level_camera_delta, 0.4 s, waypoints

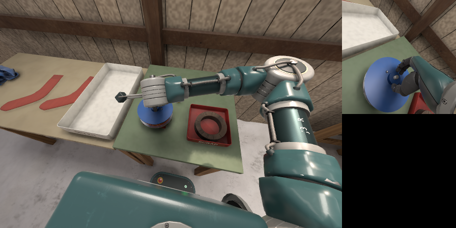R -73 428 312, -1 100 1, -13 -1 99, 36, tips 16 20 124, 23 73 125, 6 71 125, -10 43 56, -22 42 51. Base. Camera 1383, 0 85 52, 100 0 0

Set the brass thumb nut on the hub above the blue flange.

R546473496500468500530t499485500i500516500m500517500r500499504l501498505 B500500500
